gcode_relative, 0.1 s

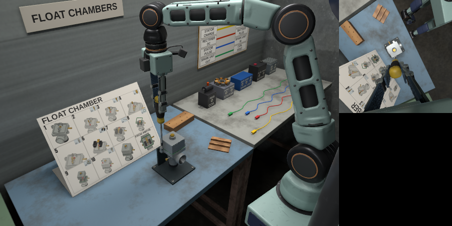R 444 238 304, -1 0 -100, -99 11 1, 31. Base. Camera -198 622 719, 71 -47 -52, -56 -82 -3

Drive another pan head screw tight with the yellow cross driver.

G91 G1 X0.0 Y0.0 Z0.0 A0.2 B0.1 C12.3 S21.5
